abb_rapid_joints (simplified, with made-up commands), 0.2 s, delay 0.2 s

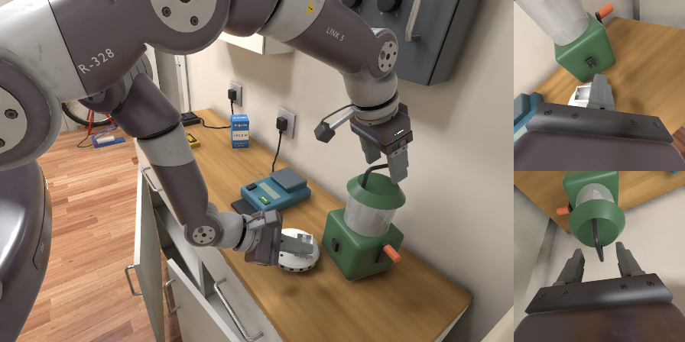R joints 0 53 -1 60 -7 41 14, 702 -205 254, 45 -8 -89, 17 99 0, 58. L joints -44 72 2 88 29 -48 134, 564 -177 73, 85 -31 -43, -52 -66 -54, 0. Torso joints 795. Camera 258 -478 534, 43 71 -55, 87 -50 4
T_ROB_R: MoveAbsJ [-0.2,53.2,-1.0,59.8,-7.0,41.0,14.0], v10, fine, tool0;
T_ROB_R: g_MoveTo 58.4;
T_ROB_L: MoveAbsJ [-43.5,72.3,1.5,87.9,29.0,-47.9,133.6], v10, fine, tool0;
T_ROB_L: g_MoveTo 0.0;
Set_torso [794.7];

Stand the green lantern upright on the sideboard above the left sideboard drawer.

T_ROB_R: MoveAbsJ [-0.4,54.7,-0.7,58.8,-7.1,40.3,14.2], v30, fine, tool0;
T_ROB_R: g_MoveTo 45.0;
T_ROB_L: MoveAbsJ [-42.5,73.1,1.5,86.9,28.2,-47.7,133.7], v20, fine, tool0;
